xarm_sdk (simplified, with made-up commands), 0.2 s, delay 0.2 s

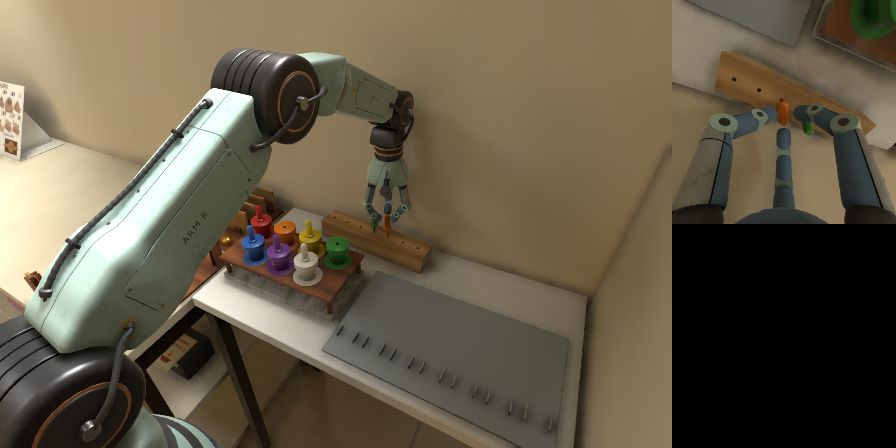R 627 66 123, -1 -1 -100, -1 100 -1, 23, tips 0 -19 146, 18 10 146, -17 10 147. Base. Camera 11 -340 644, 59 55 -60, 65 -76 -5
arm.set_servo_cartesian([627.1, 65.8, 123.2, -179.5, -0.3, -179.4])
arm.set_gripper_position(140)
arm.move_thumb(0.0, -18.8, 146.5)
arm.move_index(18.0, 10.4, 146.2)
arm.move_middle(-17.0, 9.5, 146.7)
base.move(0.0, 0.0, 0.0)

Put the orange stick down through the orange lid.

arm.set_servo_cartesian([627.1, 65.8, 112.2, -179.5, -0.2, -179.4])
arm.set_gripper_position(58)
arm.move_thumb(0.0, -10.8, 146.5)
arm.move_index(12.5, 7.4, 146.2)
arm.move_middle(-9.4, 5.1, 146.9)
base.move(0.0, -0.1, 0.0)
